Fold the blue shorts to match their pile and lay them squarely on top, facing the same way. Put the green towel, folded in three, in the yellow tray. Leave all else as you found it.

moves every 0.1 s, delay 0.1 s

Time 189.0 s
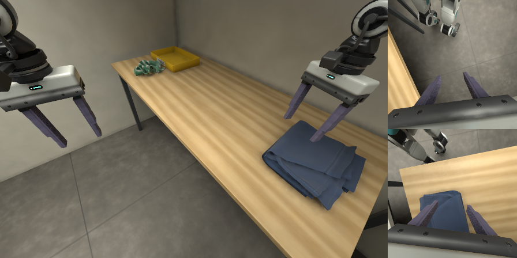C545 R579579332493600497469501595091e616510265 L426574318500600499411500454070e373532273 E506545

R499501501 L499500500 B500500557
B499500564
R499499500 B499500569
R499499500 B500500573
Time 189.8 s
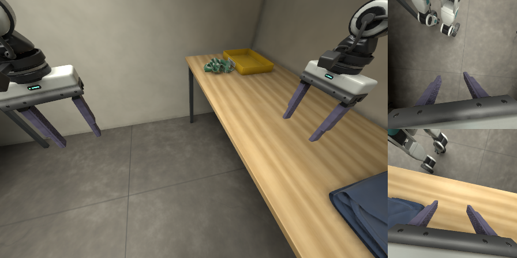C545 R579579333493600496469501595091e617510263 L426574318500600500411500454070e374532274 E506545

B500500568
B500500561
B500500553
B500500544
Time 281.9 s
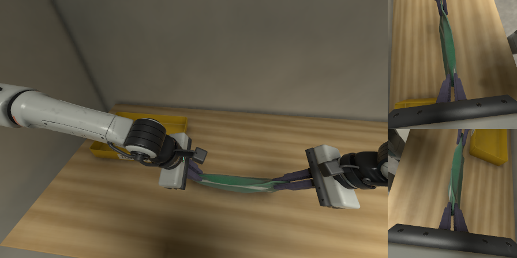C545 R563611305467590529511473596008e636537230 L504611311539590520488526404009e406532301 E506545

R499480511502500500500e498496505 L499480512502500500500
R498480512502500500500e498496506 L498480512502500500500
R497481512503500499500e499495506 L497481512503500500500
R495480512503500499500 L496481512503500500500
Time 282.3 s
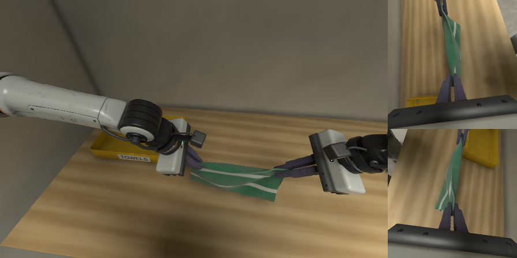C545 R563602310467589532511470595008e636535232 L504602317540589523488530405009e404527300 E506545

R495481511503500500500 L495481512503500500500
R496485510 L496484510
R497490507501500500500 L497489507501500500500
R499494504 L499494504
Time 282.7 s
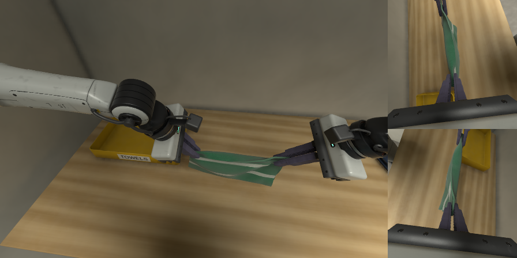C545 R561595314467588535511467594008e635533236 L502595321540588526488533406009e401523298 E506545

hold
R500500500501500500500 L500500500
hold
hold
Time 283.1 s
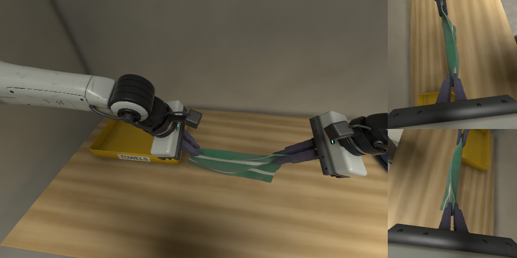C545 R561594315467588535511467594008e635532237 L502594322540588526488533406009e401523298 E506545

hold
hold
hold
hold
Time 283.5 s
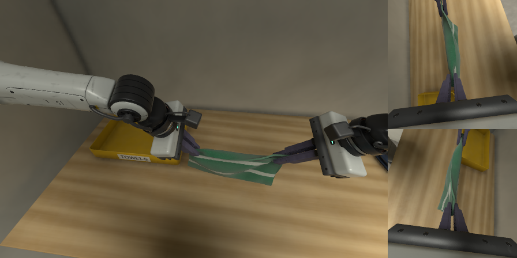C545 R561594315467588535511466594008e635532237 L502594322540588526488533406009e401523298 E506545

hold
hold
hold
hold
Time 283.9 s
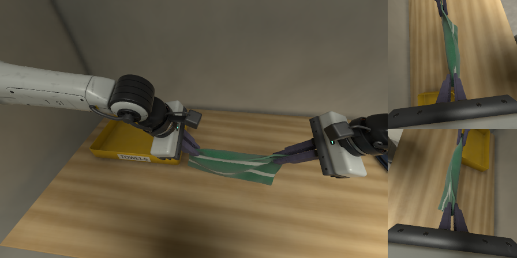C545 R561594315467588535511466594008e635532237 L502594322540588526488533406009e401523298 E506545

hold
hold
hold
hold
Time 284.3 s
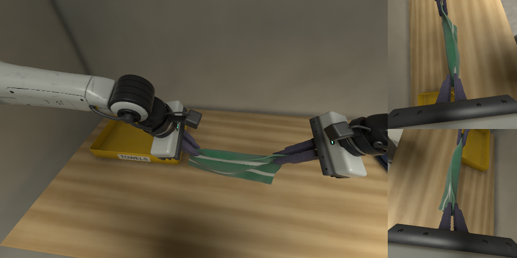C545 R561594315467588535511466594008e635532237 L502594322540588526488533406009e401523298 E506545

hold
hold
hold
hold
hold
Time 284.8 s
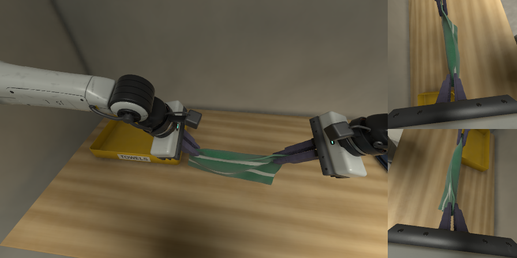C545 R561594315467588535511466594008e635532237 L502594322540588526488533406009e401523298 E506545

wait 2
R495496504501500500500 L494496504501500499500
R489491509502500500500 L488492509502500499500
R482487514503500499500 L482487513503500499500
R477484517503500499500 L478484517504500500500
